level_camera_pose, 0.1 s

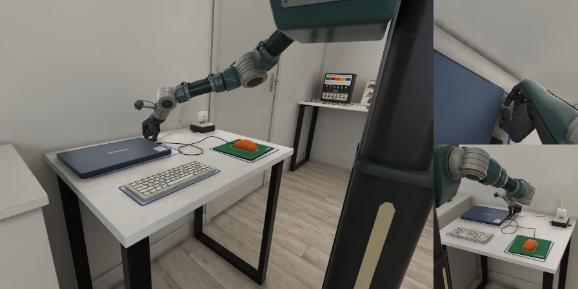R -269 278 870, -3 100 -3, -70 0 71, 0, tips 16 37 105, 19 54 108, 6 45 63, -10 43 56, -22 42 51. Base. Camera 1027, 1 30 95, 100 -5 0
R433570467497600497430500571000t500500500i500500500m500500500r500500500l500500500 B500500500

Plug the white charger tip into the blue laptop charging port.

Rt504517491i504482486r500499500
